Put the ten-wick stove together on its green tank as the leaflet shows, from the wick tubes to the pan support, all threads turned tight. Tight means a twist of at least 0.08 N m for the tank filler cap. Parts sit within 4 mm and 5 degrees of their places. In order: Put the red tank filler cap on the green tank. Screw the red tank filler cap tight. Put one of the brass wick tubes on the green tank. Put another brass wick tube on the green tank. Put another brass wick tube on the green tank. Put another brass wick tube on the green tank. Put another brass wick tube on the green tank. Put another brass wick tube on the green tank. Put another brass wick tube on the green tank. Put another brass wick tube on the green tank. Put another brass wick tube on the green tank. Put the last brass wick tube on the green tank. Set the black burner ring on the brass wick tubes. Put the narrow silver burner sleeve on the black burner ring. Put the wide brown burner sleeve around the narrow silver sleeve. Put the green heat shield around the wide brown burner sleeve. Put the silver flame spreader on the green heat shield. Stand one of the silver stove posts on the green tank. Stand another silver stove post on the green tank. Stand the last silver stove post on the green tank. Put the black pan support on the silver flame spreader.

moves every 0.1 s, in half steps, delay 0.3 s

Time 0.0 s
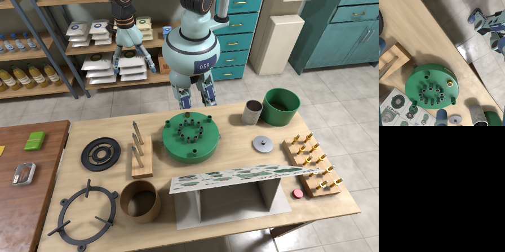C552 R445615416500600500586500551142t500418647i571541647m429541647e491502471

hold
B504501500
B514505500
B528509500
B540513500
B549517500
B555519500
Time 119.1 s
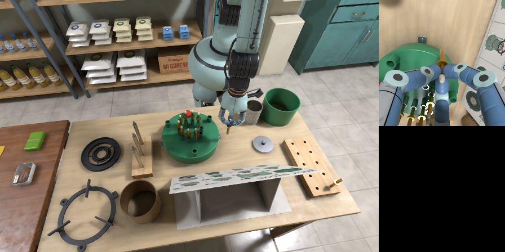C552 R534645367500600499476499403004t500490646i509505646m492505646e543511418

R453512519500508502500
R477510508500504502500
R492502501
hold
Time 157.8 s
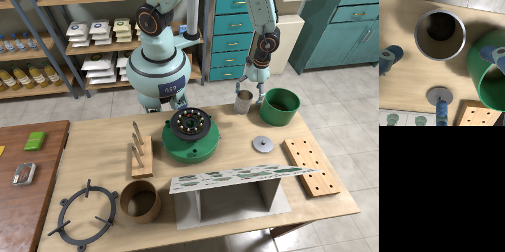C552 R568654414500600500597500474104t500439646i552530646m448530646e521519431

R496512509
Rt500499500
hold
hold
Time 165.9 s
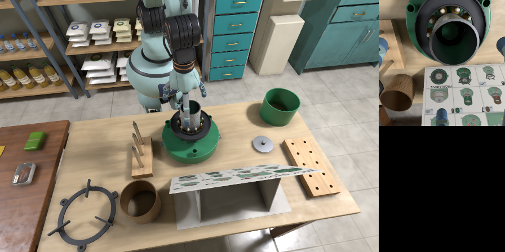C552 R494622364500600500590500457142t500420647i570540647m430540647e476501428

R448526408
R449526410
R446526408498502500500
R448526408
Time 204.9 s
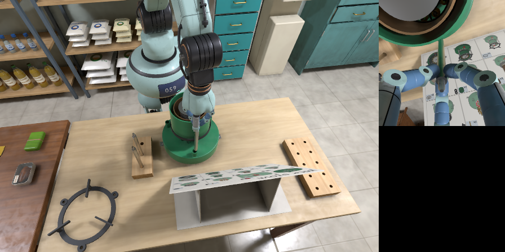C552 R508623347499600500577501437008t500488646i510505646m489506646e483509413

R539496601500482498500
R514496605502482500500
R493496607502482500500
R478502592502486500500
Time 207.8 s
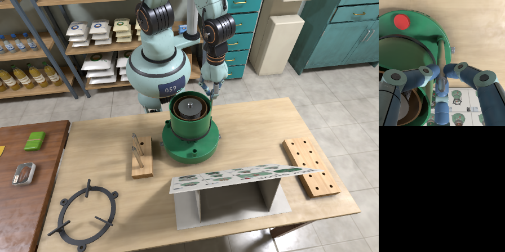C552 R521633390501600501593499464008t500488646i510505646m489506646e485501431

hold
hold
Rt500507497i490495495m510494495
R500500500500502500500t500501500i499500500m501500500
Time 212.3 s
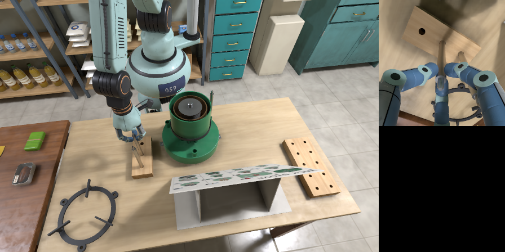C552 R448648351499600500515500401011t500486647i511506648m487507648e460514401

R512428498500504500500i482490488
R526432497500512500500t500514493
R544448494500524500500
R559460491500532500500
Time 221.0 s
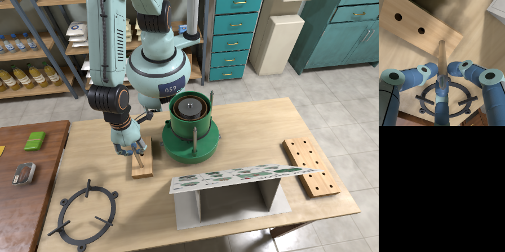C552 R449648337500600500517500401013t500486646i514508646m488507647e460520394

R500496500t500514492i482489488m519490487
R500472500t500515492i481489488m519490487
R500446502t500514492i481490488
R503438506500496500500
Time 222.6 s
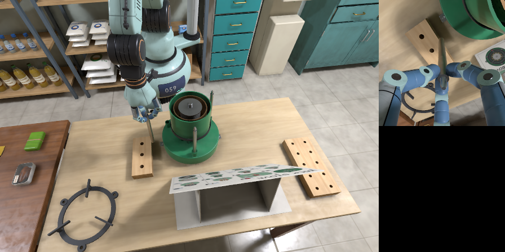C552 R462628360499600500561500421008t500489645i512507646m491505646e467503419

R529488558502464500500
R529490558502466500500
R528496554502468500500
R521504539500476500500
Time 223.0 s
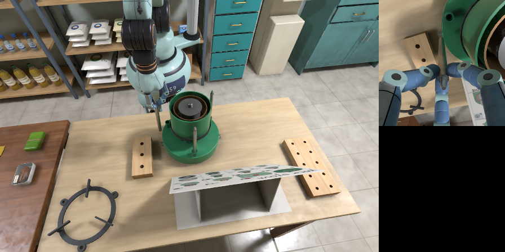C552 R468626372500600499580500441008t500489645i512507646m491505646e469499430

R513510524500484500500
R506508511i481488487m519491487
R501504504502498498500
hold
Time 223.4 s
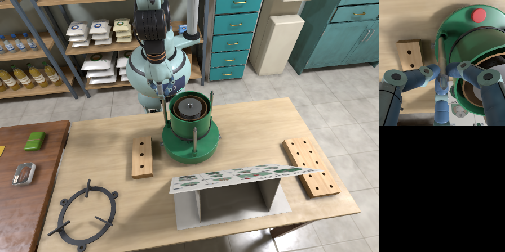C552 R474625382499600499591501459008t500489645i512507646m491505646e470497440

R500500500
hold
R500502498502500500500
R497506494504500497500
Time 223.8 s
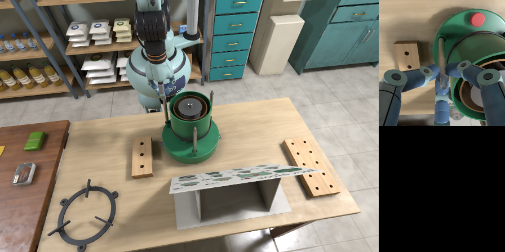C552 R474626383500600500592500461008t500489645i513507646m491505646e470497440

R497508494
R498510498
R500510502
R500510502
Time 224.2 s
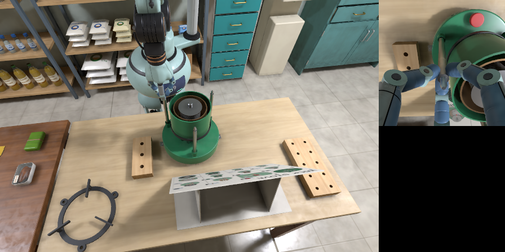C552 R474627383501600502592499461008t500489645i513507646m491505646e470497438

R500512500
R500512498
R500510500
R500510500
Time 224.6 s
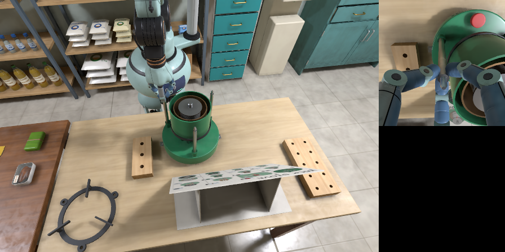C552 R474630383501600501592499461008t500489645i513507646m491505646e470498436

R500512500
R500510500
R500510500t501513493i481489487m518492488
R500510500
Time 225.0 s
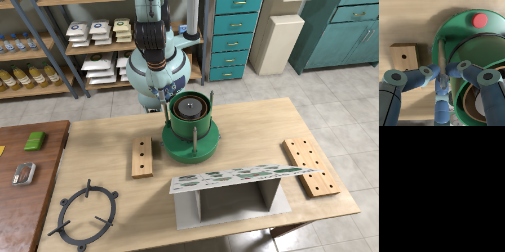C552 R474632383501600502592499461008t500489645i513507646m491505646e470498433

hold
hold
R500500500
hold
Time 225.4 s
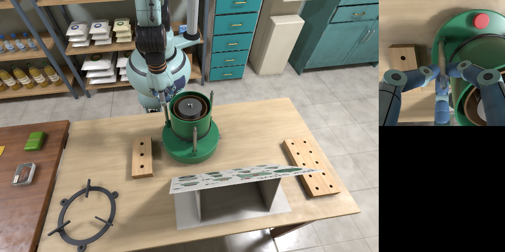C552 R474634383501600502592499461008t500489645i513507646m491505646e470499430

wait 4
Rt501509495i486492491m513494492
Rt500503499i496498498m504498498
Rt500499500i501501500m499501500
R500496500t500497500i503501500m497502500
R500470500t500495500i504502500m495503500
R500442500t500482500i516509500m482510500
R497432496500498500500t500471500i524515500m474515500
R490440488502496502500t500469500i526516500m472516500
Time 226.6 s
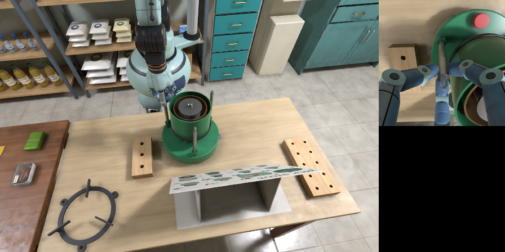C552 R474633383501600502592499461013t500486646i515508646m489507646e470499431

R473464466503490504500t500479500i516510500
R458488447503484506500
R447514433501480508500
R438528420502476510500
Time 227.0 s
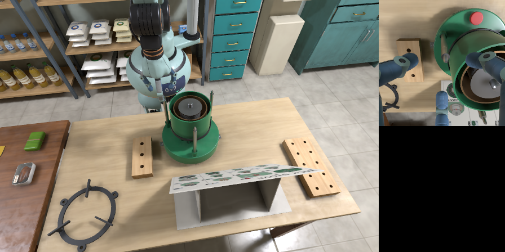C552 R472620381500600502593500463074t500454646i540523646m462522647e469496442

R436534418502474512500
R434536419500474512500i501500500
R434536419498474511500
R434536419498474511500
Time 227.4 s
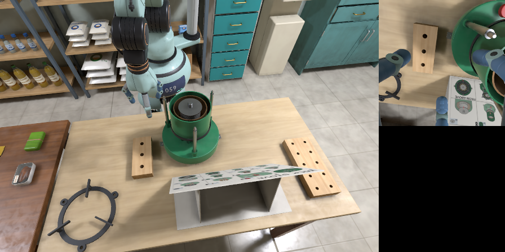C552 R459623366495600504597506479086t500448646i544525646m456525646e468500429

R434536419498474513500
R434536417498474513500
R432536417496474511500
R434536419496476511500
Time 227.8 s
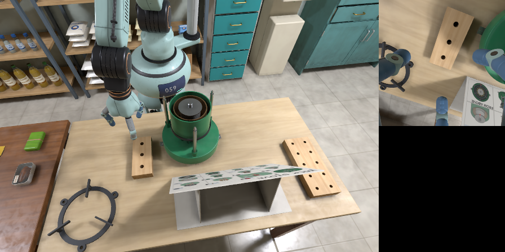C552 R445631348487599503599514498086t500448646i544525646m456525646e464507411

R434536419496474511500
R436536418494474511500
R434536419494474511500
R434536419494474511500
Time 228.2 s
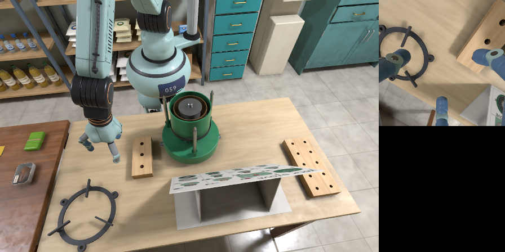C552 R430638330479598499596521516086t500448646i544525646m456525646e458518397

R434536419494474509500
R434536419494474509500
R436536420492474510500
R436538420492474510500
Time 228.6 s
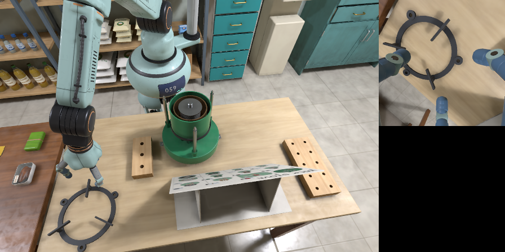C552 R415646313473596491590528534086t500448646i544525646m456525646e452530385

R437542422492476510500
R442546427491478508500
R454548441493482505500
R471540463495488505500
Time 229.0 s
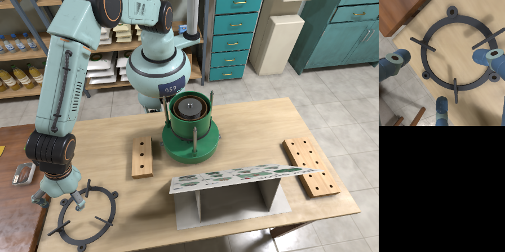C552 R401654296469594483580535549086t500448646i544525646m456525646e444545377

R487524482
hold
R502500498498498500500
hold
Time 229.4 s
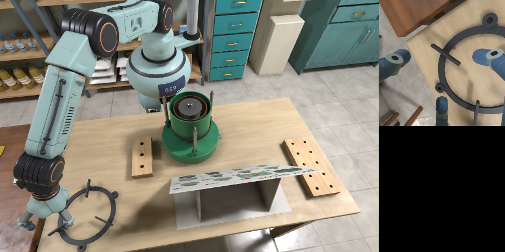C552 R392663285468592476572540557086t500448646i544525646m456525646e438562371

R500502500
hold
hold
R502522500t500501500
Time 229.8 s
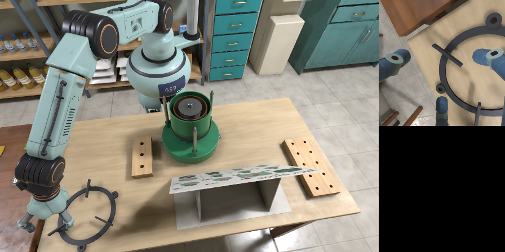C552 R392663284468592475572540557086t500448646i544525646m456525646e438563371

R502546502
R500556502
R500552500498500500500
R500550500
R500546500
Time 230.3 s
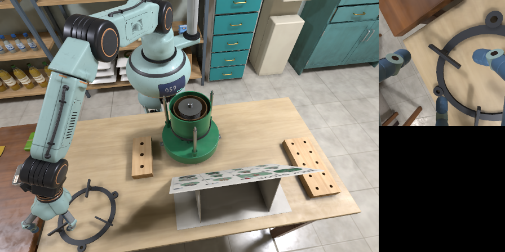C552 R392668285468592475572540557086t500449646i544525646m456525646e438566370

R500538498
R500530500
R500516500
hold
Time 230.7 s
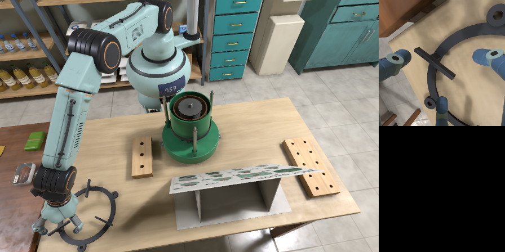C552 R392679285468591475572540557086t500449646i544525646m456525646e437574369

R500500500
hold
Ri491495500m508495500
Ri492496502m507496502
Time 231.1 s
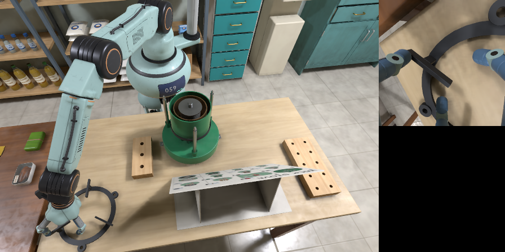C552 R392683285468591475572541557086t500449646i544525646m456525646e437577368

Ri490495501m509495501
Ri486492497m514492497
Ri486492497m514492497
Ri486492496m514492496
Ri487492495m513492495
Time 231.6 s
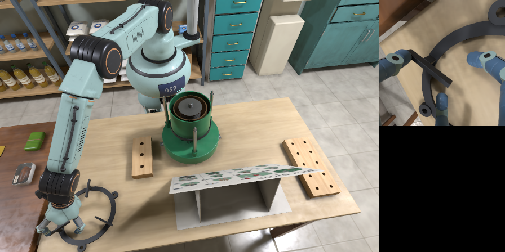C552 R392683285468591475572541557075t500449646i537521648m463521647e437577368

Ri487492494m513492494
Ri488493493m512493493
Ri488493492m512493492
Ri489494492m511494492
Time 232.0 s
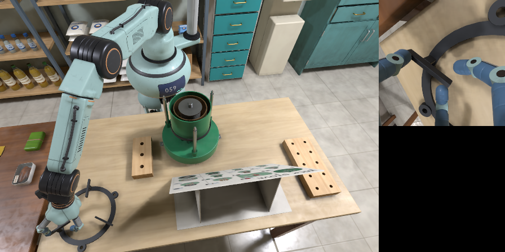C552 R392683285468591475572541557048t500449646i519511643m480511643e437577368

Ri489494491m511494491
Ri488495491m512495491
Ri488496492m511496492
hold
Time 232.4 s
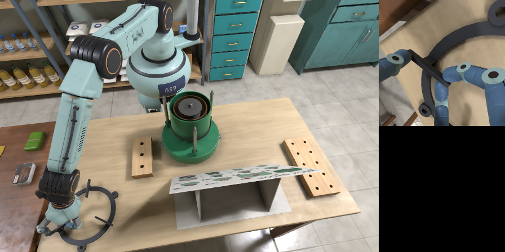C552 R392683285468591475572541557031t500449646i509504637m491504636e437577368

hold
R502496500
hold
hold
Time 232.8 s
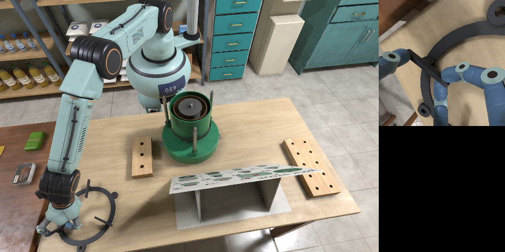C552 R392683285468591475572541557031t500447646i509503636m492503635e437577368

hold
R500466502
R503432504
R512406510
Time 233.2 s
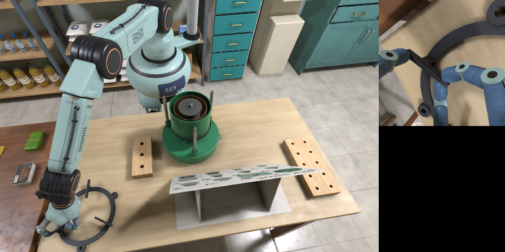C552 R392683284468591474572541556031t500447646i509503636m492503635e437577368

R522400520
R534402530
R544408539
R553416545
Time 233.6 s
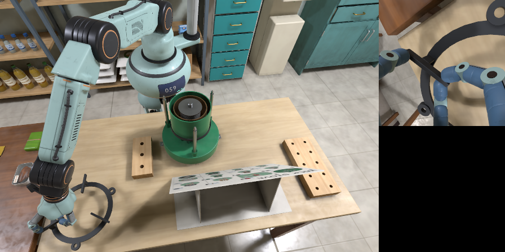C552 R394668286468591474571542556031t500447646i509503636m491503636e439566370

R560422550
R563430555
R566434557
R570440560
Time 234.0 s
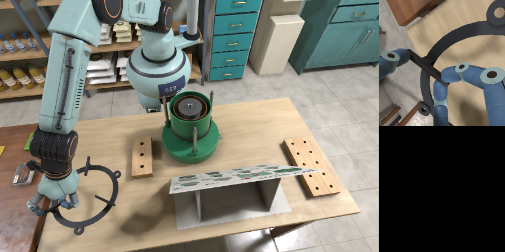C552 R404649294468591473571542556031t500447646i509503636m491503636e445544377

R573442562
R575446561
R575450563
R577452565
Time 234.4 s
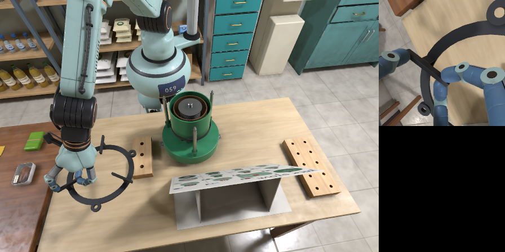C552 R418635307468591473571542556031t500447646i509503636m491503636e454526388

R577452565
R575454565
R577454565
R577454565
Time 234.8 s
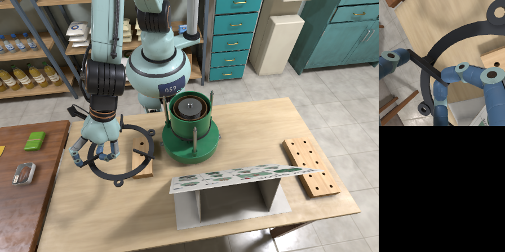C552 R435624320468591473571542556031t500447646i509503636m491503636e463513402

R579454565
R580456567
R577458565
R580462567504502497500
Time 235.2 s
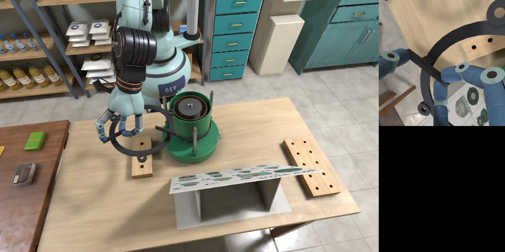C552 R452614334468591473571542556031t500447646i509503636m491503636e469504417

R580470569
R580486569
R577502565
R563524553
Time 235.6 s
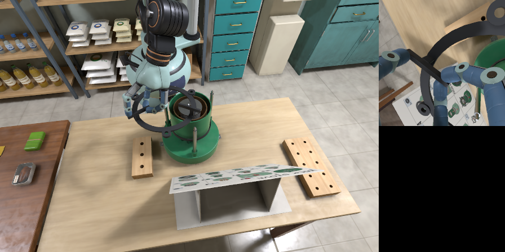C552 R469605348468591474572542556031t500447646i509503636m491503636e472499433

R548544540
R531554525
R514552512
R505530503
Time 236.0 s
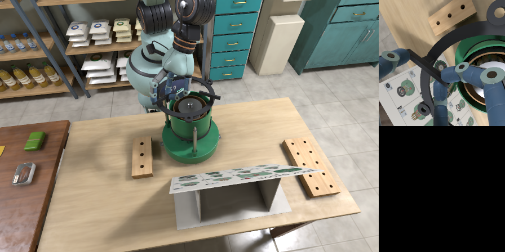C552 R484608361468591474572542556031t500447646i509503636m491503636e474497440

R502508502
hold
hold
hold
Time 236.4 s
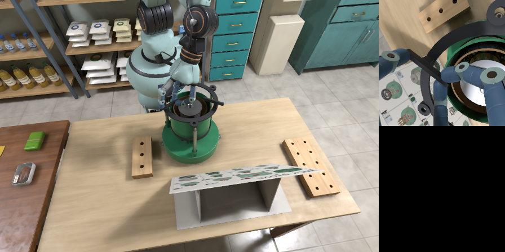C552 R487617363468591475572541556031t500447646i508503636m491503636e477499434

hold
R500500500
hold
R498500500
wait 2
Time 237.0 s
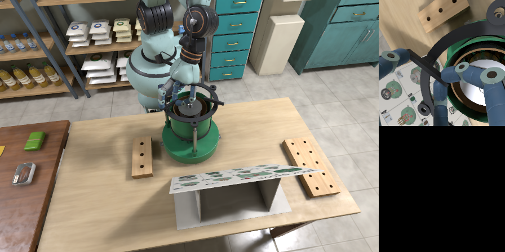C552 R487617363468591475572541556031t500447646i508503636m491503636e477499434

hold
R502500502
R503504504502500498500
R501508504
R501508504
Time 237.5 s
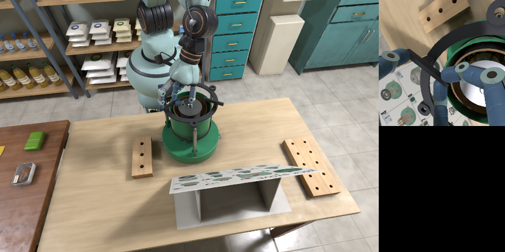C552 R487617363468591475572541556031t500447646i508503636m491503636e477499434

R500506502502498498500
R502506502
R501508504
R500508502
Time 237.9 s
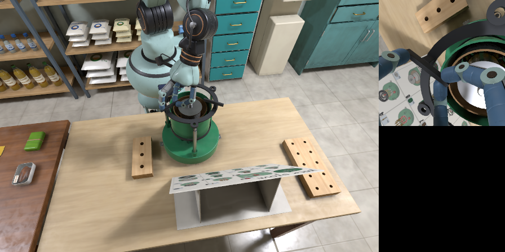C552 R487619364469592475572540556031t500447646i508503636m491503636e478499433

R500508502
R500508500
R500508500
R500508500
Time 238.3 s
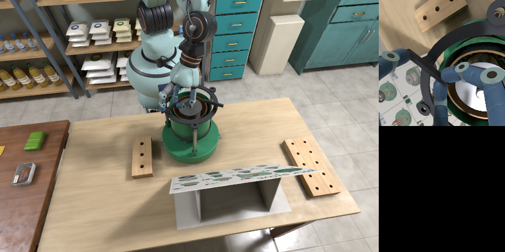C552 R487621364469592475572540557031t500447646i508503636m491503636e478500432

R500508502
R500508502
R500508500
R500508500
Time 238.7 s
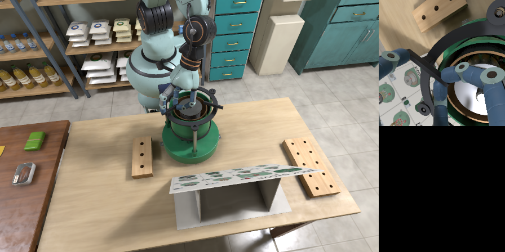C552 R487623364469592475572540557031t500447646i508503636m491503636e479500431

R500506500
hold
hold
hold
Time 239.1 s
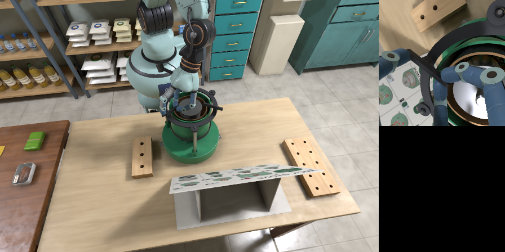C552 R487625364469592475572539557031t500448646i508503636m491503636e480501429

Rt500501500i507504501m493504501
Rt500501500i510507505m490507505
Ri511508506m489509506
R500502500t500499500i511507505m489508505
Ri508504502m492504502
Ri504502500m496501500
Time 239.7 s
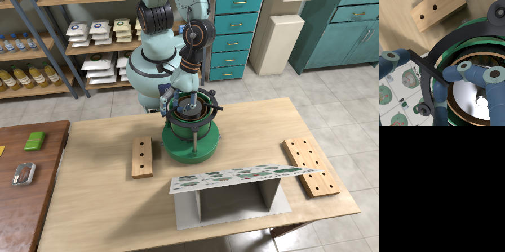C552 R487625364470592475572539557037t500448646i513505637m487505637e480501429

Ri501500499
hold
hold
R500474500500500502500t500500501i523515506m478515506
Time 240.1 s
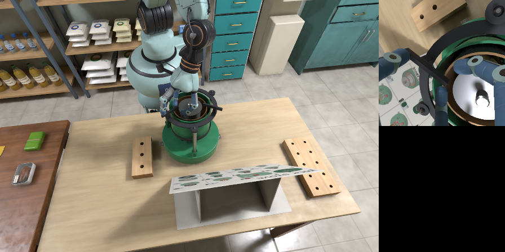C552 R487626364470592475572539557054t500447646i523512642m476512641e480501429

R500446500
R500424502502500498500
R499416504503500495500m493504500
R496420509508500490500
R495434515514502485500
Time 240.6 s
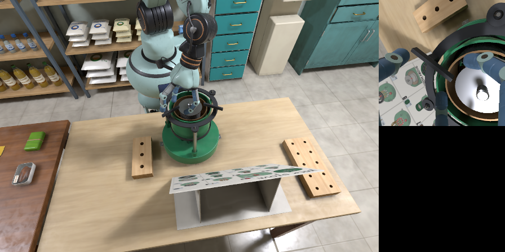C552 R487620364469592475572540557079t500447647i539522647m461523647e478499433

R492454522517502481500
R492470524520500478500
R492482524520500476500
R493488520518500478500
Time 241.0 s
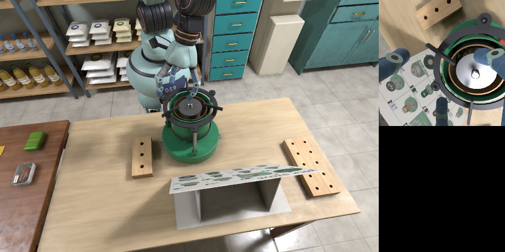C552 R487603366476595481575531559090t500447647i546526647m454526647e471496445

R493494518517500481500
R494498513512500486500
R497500507507500493500
hold
